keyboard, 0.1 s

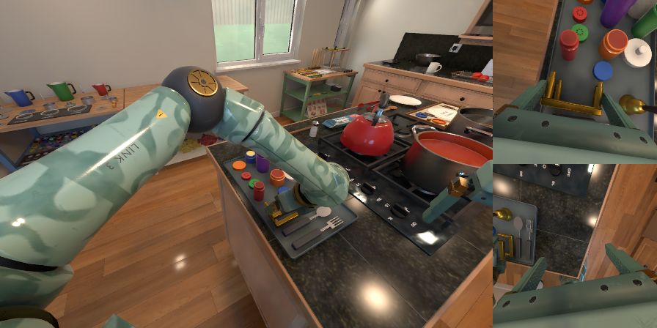R 379 279 163, 0 100 4, 82 2 -57, 110. L 112 441 354, -24 86 45, 90 1 44, 103. Base. Head 21 39. Camera 504, 0 63 78, 100 0 0

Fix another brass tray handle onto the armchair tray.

R> a13 f8 w10 i1 q4 L> a19 r13 k3 e4 x10
